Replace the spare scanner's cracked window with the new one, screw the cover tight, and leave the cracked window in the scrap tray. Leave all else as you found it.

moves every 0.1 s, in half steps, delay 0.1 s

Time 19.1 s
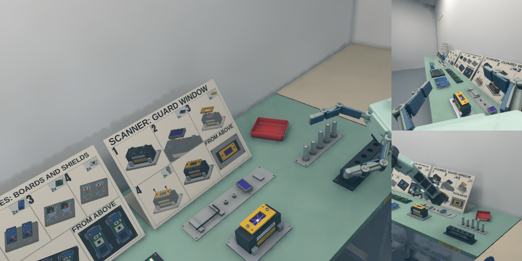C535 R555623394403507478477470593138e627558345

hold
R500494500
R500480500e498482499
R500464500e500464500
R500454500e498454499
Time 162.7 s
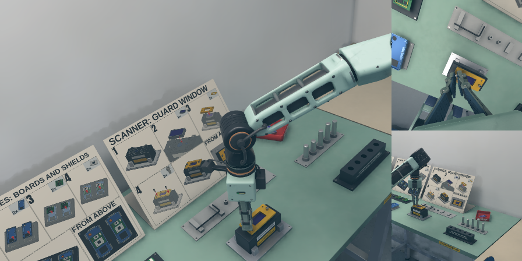C535 R507672388500600500527501596007e589570388

R500502500501618498500e480466467
R500502500501618498500
R500502500500618500500
R500502500500616500500
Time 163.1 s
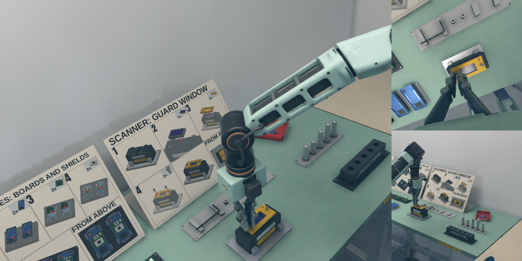C535 R507672388500600500592500540007e585562380

R500502500500618500500
R498502499501618498500
R498502499501618498500e476478467
R498502499500618500500
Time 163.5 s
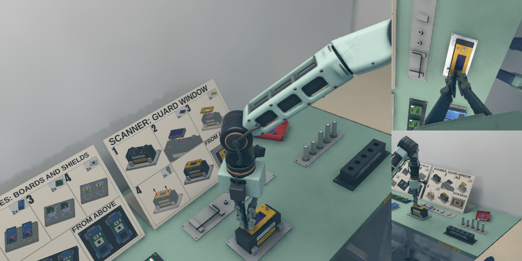C535 R507672388500600500589500454007e580556372

R498502499500610500500
R498502499500568500500
hold
hold
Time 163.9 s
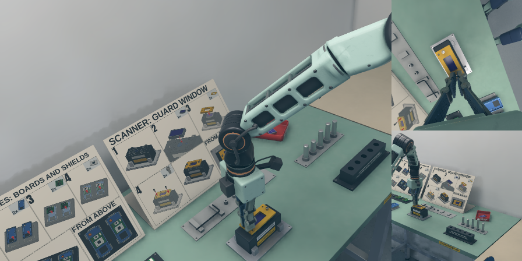C535 R507672388500600500544500410006e576552366

hold
R498502499500500500514
R498502499500500500510
hold
hold
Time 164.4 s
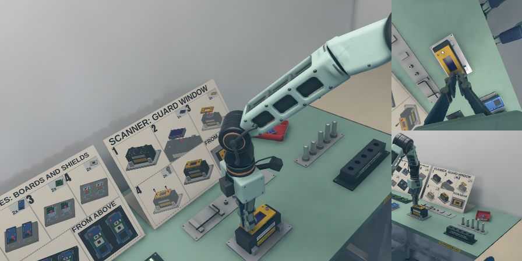C535 R507672388500600500543500410013e576552365

R500502500500472500500
R500502500500424500500
R500502500500392500500
R502502501500382500500e525524540
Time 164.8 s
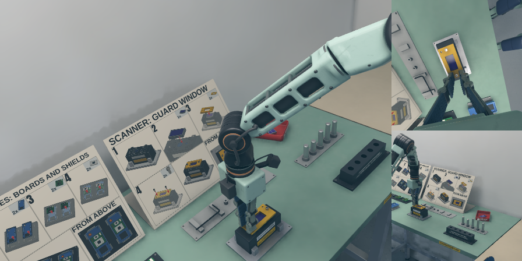C535 R507672388500600500564500423017e577553367

R502500501500382500500
R501500503500382500500
R498500499500380500500
R498500499500380500500
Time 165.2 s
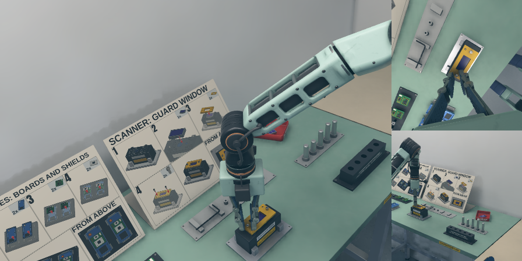C535 R507672388500600500600500501017e582558376

R500500500500380500500e524538540
R501500503500382500500
R500502500500382500500
R500500500500384500500
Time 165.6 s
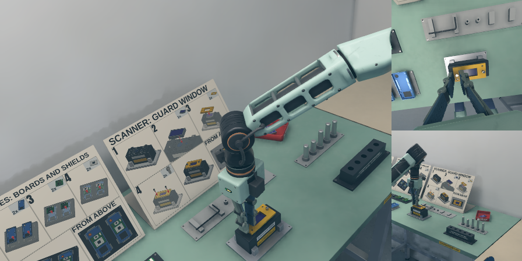C535 R507672388500600500561500579017e587566384

R500500500500382500500e515542534
R500500500500382500500
R500502500500382500500
R500502500500384500500e511542525
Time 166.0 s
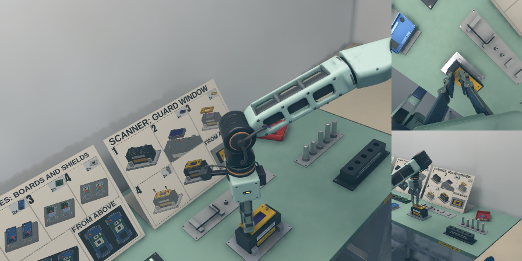C535 R507672387500600500478500597017e590575391

R500500500501384498500
R500500500503384499500e507542523
R498500499500380500500
R500502500500382500500
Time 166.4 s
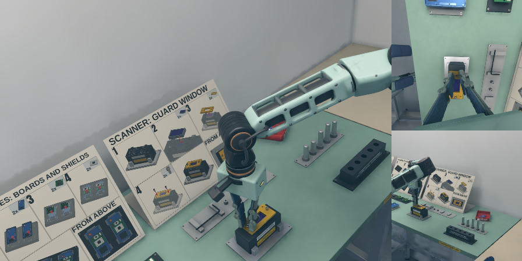C535 R507672387500600500411500545017e592583396

R500500500501384498500
R501500498501382498500e501538516
R500500500501382498500
R502502501501382498500
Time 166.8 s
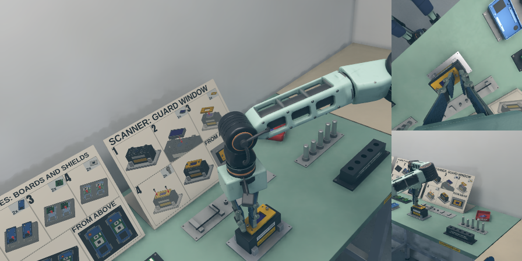C535 R507672387500600500409500459017e593591399

R500500500501382498500e499534511
R500500500501380498500
R500500500500408500500
R501500498500456500500
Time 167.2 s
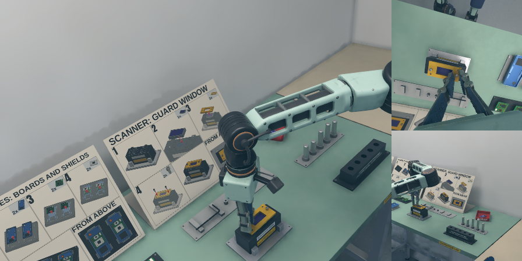C535 R507673387500600500474500403017e594599402

hold
hold
hold
R499500502500500500484
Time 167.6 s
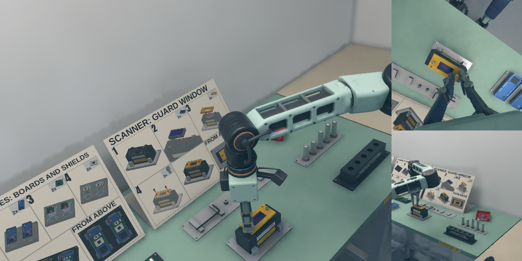C535 R507673387500600500494500400017e594599402

hold
hold
hold
hold
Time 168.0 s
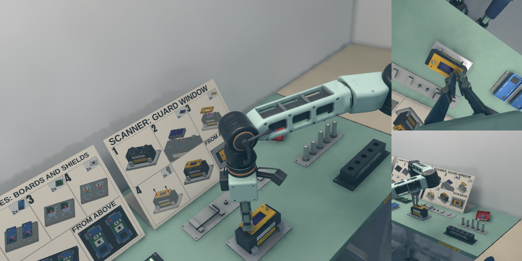C535 R507673387500600500494500400008e594599402

hold
R500500500500528500500
R500502500500574500500e497488497
R500502500500606500500
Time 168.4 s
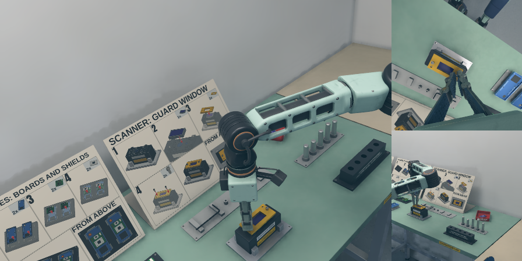C535 R507673387500600500486500401007e594599402

R500500500499616502500
R500502500499618502500e501470489
R499502502499620502500
R499502502500616500500
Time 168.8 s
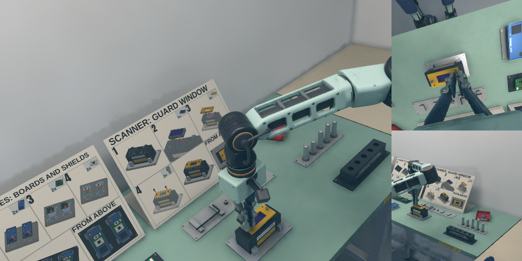C535 R507673387500600500417500445007e594593400

R499502502500618500500e496466485
R499502502499620502500
R499502502499618502500
R499502502500618500500e493462481
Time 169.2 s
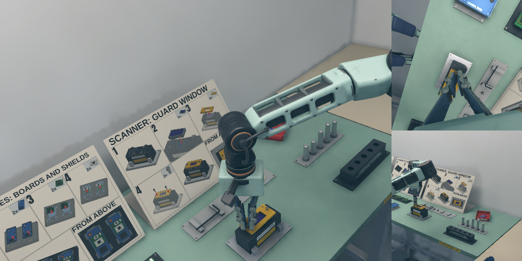C535 R507673387500600500404500529007e593585397

R499502502500616500500
R500502500502620501500
R500502500502620501500e488460474
R499502502500618500500
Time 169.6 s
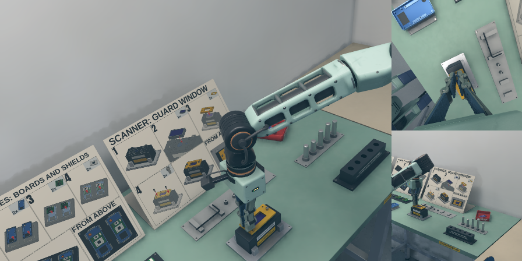C535 R507672387500600500462500592007e591576392

R499502502500618500500
R499502502500618500500
R499502502500618500500
R499502502500618500500e480464467
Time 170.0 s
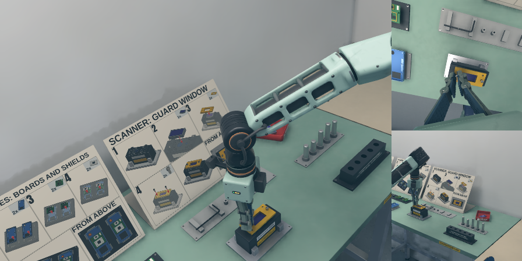C535 R507672388500600499548501588007e588568386

R499502502501618498500
R499502502501618498500
R499502502501618498500
R499502502502618501500
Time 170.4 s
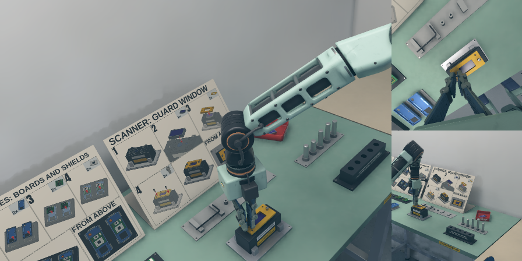C535 R507672388500600499598500519007e583560378

R499502502502618501500e478476466
R499502502501616498500
R499502502501616498500
R499502502500592500500
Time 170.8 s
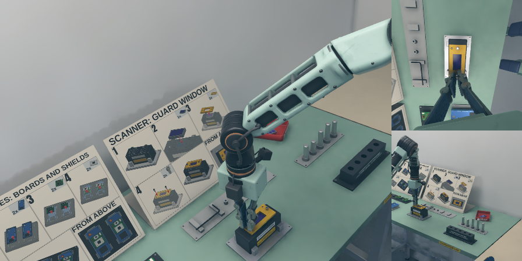C535 R507672388500600500577500436007e579555370

R499502502502546501500
hold
hold
R499502502500500500514
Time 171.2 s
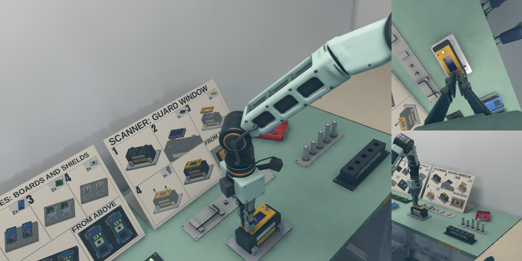C535 R507672388500600500544500410007e576552366

R499502502500500500509
hold
hold
R501502498500490500500
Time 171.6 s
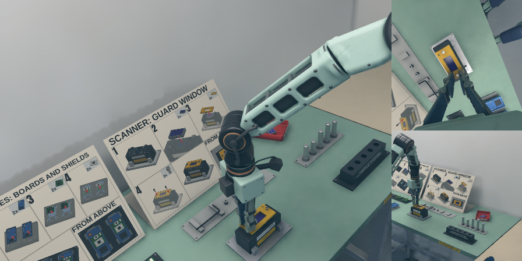C535 R507672388500600500543500410016e576552366

R501502498500448500500
R500502500501406498500
R500502500501386498500
R500502500500382500500e527528541
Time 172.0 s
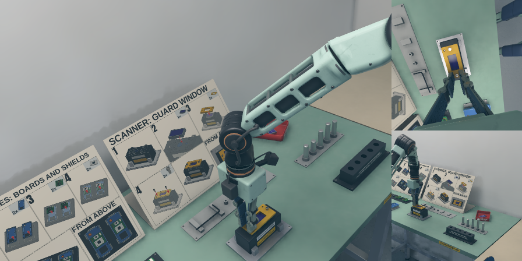C535 R507672388500600500573500431016e578554369

R502502501500382500500
R502502501500384500500
R500502500500382500500
R500502500500382500500
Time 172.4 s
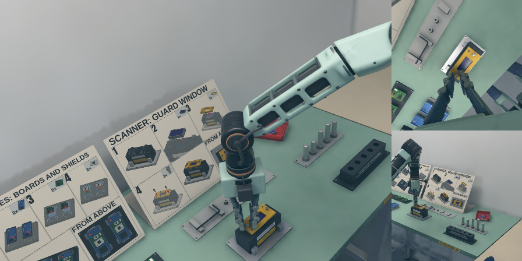C535 R507672388500600500599500513016e583560377

R500502500500382500500e521540541
R498502499500384500500
R499502502500384500500
R502502501501382498500
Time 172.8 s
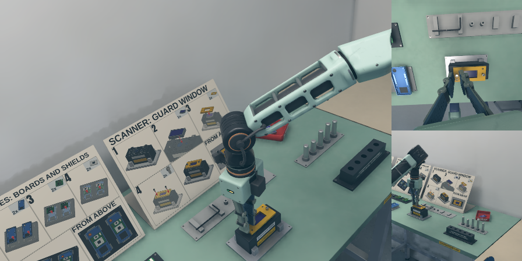C535 R507672388500600500553500585016e588568385

R500502500501382498500e513544530
R500502500501382498500
R502502501500384500500
R500502500500382500500
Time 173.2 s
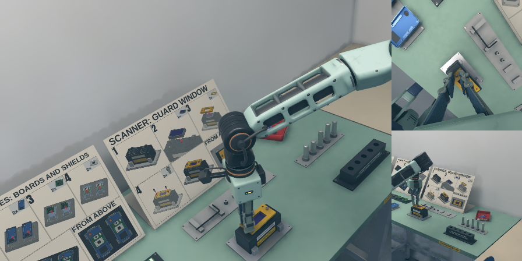C535 R507673388500600500468500595016e591576392

R500502500501380498500e508544526
R500502500501382498500
R500502500501382498500
R500502500501384498500e503538517
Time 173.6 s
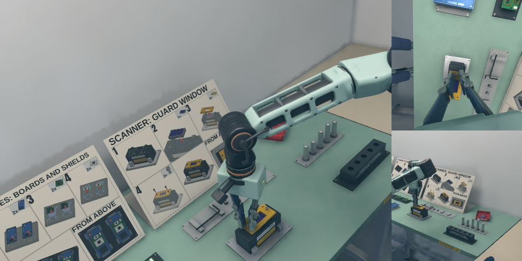C535 R507673387500600500406500534016e593585397

R500502500500382500500
R500502500500382500500
R500502500501384498500e500536513
R498502499501382498500
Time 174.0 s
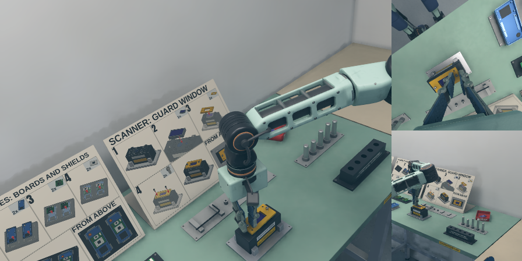C535 R507673387499600500414500450016e594592400

R500500500501382498500
R502500501501390498500e498530508
R500502500501430498500
R498502499500474500500
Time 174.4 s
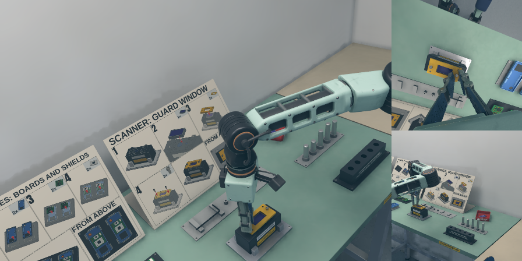C535 R507673387500600500482500402016e594600402

R500502500
hold
R500502500500502500484
hold
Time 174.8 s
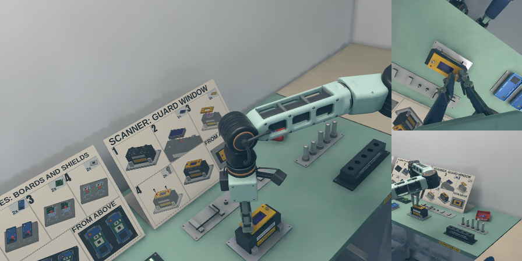C535 R507673387500600500494500400016e594601402

R502502501
hold
hold
hold
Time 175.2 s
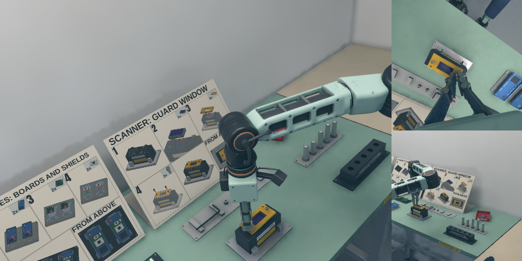C535 R507673387499600500493500400007e594601402

R502500501501508498500
R502500501500548500500
R502500501500594500500
R502500501500616500500e499474493
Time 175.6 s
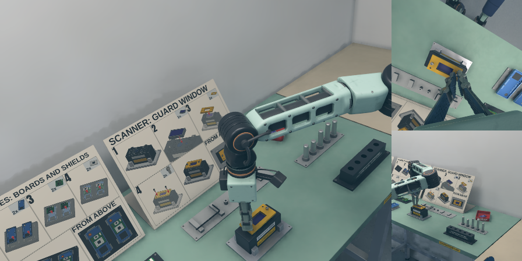C535 R507673387500600500479500402006e594599402

R502500501500618500500
R502500501500618500500
R502500501500618500500
R502500501499620502500e498468486
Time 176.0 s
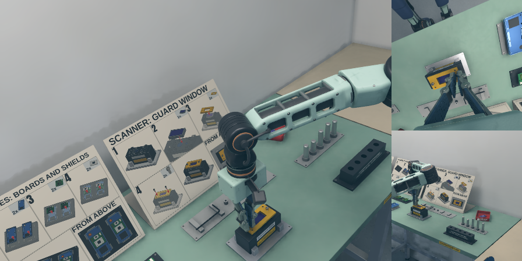C535 R507673387500600500412500453006e593593400

R500500500499618502500
R500500500499618502500
R500500500500618500500e493462481
R500500500500618500500
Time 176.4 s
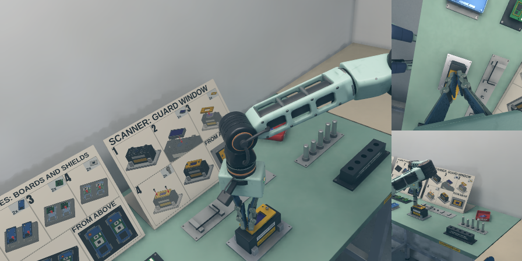C535 R507673387500600500408500540006e593585396

R500500500500620500500
R500500500500618500500
R500502500500618500500e489462475
R500502500500620500500
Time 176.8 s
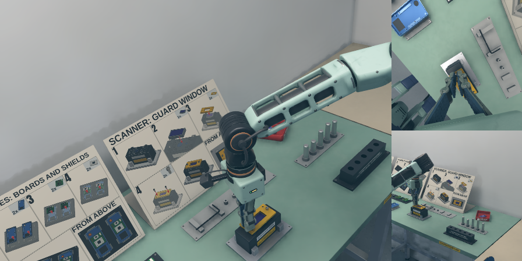C535 R507673387500600500472500596007e591576391

R500502500500618500500
R499502502502618501500
R499502502502610501500e485466471
R499502502500570500500
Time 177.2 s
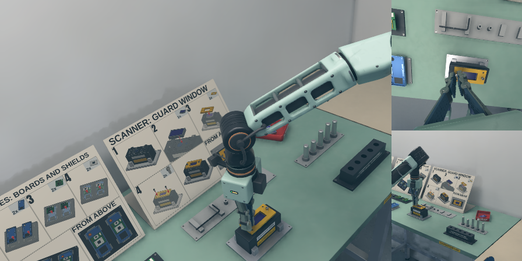C535 R507672387500600500556500583007e588567385

R500502500500526500500
hold
hold
R499502502500500500514
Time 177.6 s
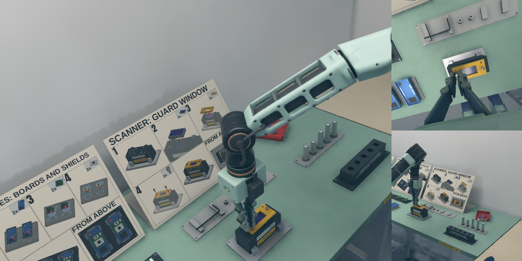C535 R507672388500600500579500561007e587565383

R499502502500500500509
R500502500
hold
R500500500
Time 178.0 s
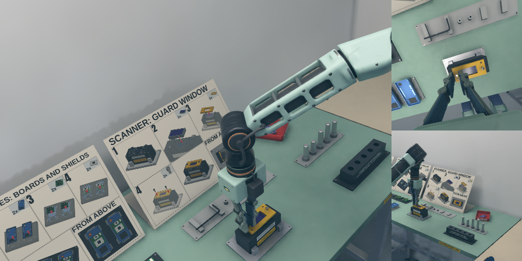C535 R507672388500600500579500561016e587565383

R500490500
R500480500500494500504
R502478501500470500500
R504484502500442500500
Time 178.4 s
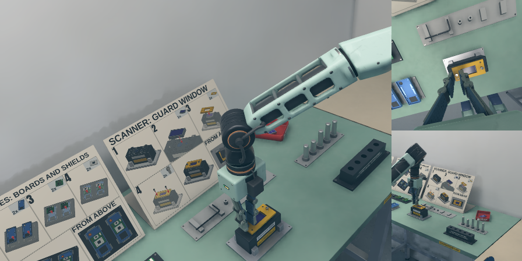C535 R507670388500600500578500562017e587564382

R506488507501414498500
R511488510501394498500
R515490511500386500500e531540534
R516492514500384500500e532544535
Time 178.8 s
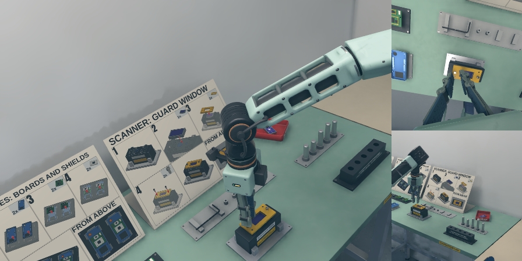C535 R508667389500600500530500595020e591568386

R516494514501384498500e528544531
R516496514501384498500
R516498514499386497500
R517500515499386497500
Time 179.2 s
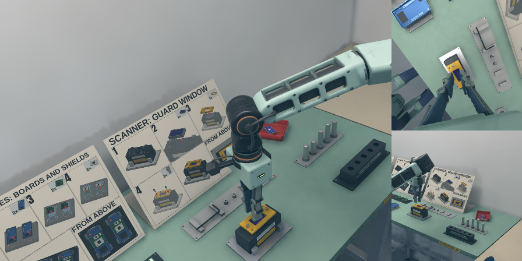C535 R512666392499600500446499584020e598577393

R516500514501384498500e523544522
R516500514500386500500e521546521
R516502512501386498500e520542518
R517502515501384498500e517540515
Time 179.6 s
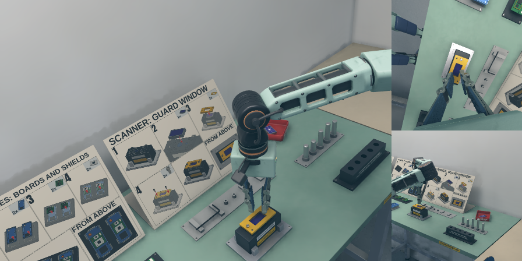C535 R515665395500600500401500515020e603587397

R516502514501386498500e516538512
R516504514501386498500e515538511
R516506512501386498500e515536511
R515506511501396498500e514532509
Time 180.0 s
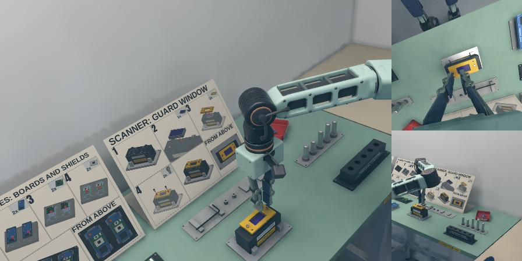C535 R519666397500600500425500434020e607595400

R509506509501420498500e508524506
R505506504501448498500
R502504501500474500500
hold
